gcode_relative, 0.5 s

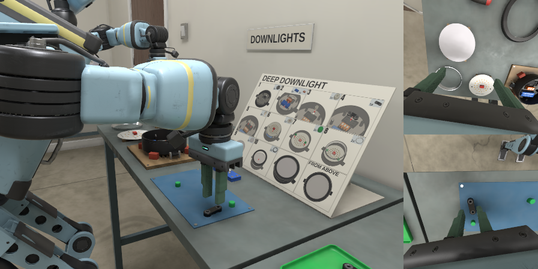R 383 -461 47, 0 -1 -100, -30 95 0, 28. L 465 257 188, 0 0 -100, 0 -100 0, 110. Base. Camera 142 -955 335, 38 88 -28, 92 -39 1

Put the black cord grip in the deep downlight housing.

T1 G91 G1 X0.4 Y0.6 Z-5.6 A0.0 B0.0 C-0.3 S27.6
